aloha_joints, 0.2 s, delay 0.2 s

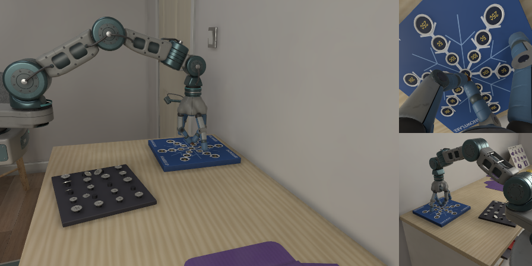R joints 22 -17 52 63 1 64 -10, 715 -103 57, 0 0 -100, 100 9 0, 0, tips 0 -9 158, 97 0 156, 0 10 158, -97 0 156. Torso joints 547. Base. Camera 321 -1077 403, 38 88 -29, 92 -39 3
[0.376, -0.296, 0.913, 1.107, 0.010, 1.126, -0.177, 0.00, 0.000, -0.009, 0.158, 0.097, 0.000, 0.156, 0.000, 0.010, 0.158, -0.097, 0.000, 0.156, 0.547, 0.000, 0.000, 0.000]

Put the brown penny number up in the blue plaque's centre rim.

[0.378, -0.297, 0.930, 1.119, 0.008, 1.094, -0.177, 0.00, 0.000, -0.001, 0.153, 0.097, 0.000, 0.156, 0.000, -0.003, 0.150, -0.098, 0.000, 0.156, 0.547, 0.000, 0.000, 0.000]
